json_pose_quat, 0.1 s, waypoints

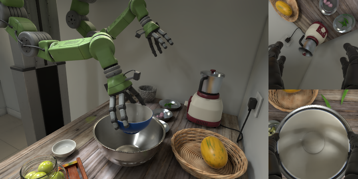R 587 -159 178, 46 4 -89, 7 -100 0, 126, tips 19 -78 144, 18 79 143, -18 78 142, -18 -78 143. L 555 228 371, 61 4 -79, -56 73 -39, 126, tips 18 74 147, 18 -74 147, -18 -74 147, -18 74 147. Camera 816 -614 457, -41 84 -34, 89 45 4
{"right": {"position": [0.587, -0.159, 0.178], "rotation": [0.010, -0.971, -0.036, -0.235], "gripper": 0.126, "thumb": [0.019, -0.078, 0.144], "index": [0.018, 0.079, 0.143], "middle": [-0.018, 0.078, 0.142], "ring": [-0.018, -0.078, 0.143]}, "left": {"position": [0.555, 0.228, 0.371], "rotation": [0.306, -0.354, 0.878, -0.101], "gripper": 0.126, "thumb": [0.018, 0.074, 0.147], "index": [0.018, -0.074, 0.147], "middle": [-0.018, -0.074, 0.147], "ring": [-0.018, 0.074, 0.147]}}

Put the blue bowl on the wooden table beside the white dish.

{"right": {"position": [0.587, -0.159, 0.194], "rotation": [0.010, -0.972, -0.036, -0.234], "thumb": [0.018, -0.061, 0.148], "index": [0.018, 0.049, 0.151], "middle": [-0.018, 0.055, 0.150], "ring": [-0.018, -0.053, 0.150]}, "left": {"rotation": [0.303, -0.355, 0.879, -0.097]}}
